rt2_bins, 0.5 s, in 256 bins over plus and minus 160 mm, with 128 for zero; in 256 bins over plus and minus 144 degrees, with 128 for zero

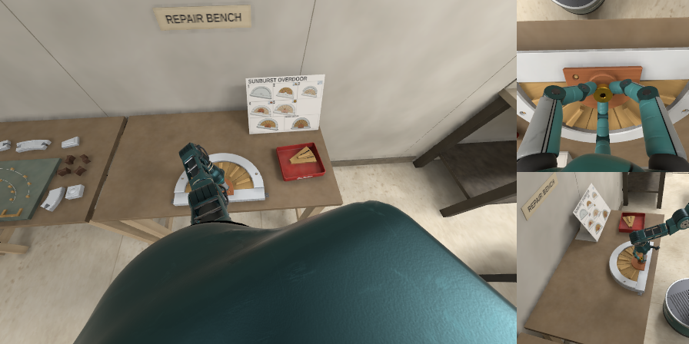R 498 -118 910, 2 -1 -100, 90 43 1, 22, tips 0 -20 150, 17 10 150, -16 9 151. Base. Head -37 61. Camera 83 -40 1720, 39 -30 -87, -60 -80 0

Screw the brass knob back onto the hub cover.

0 128 128 128 129 128 74 198 128 128 128 128 128 128 128 128 128 128 128 128 128 128
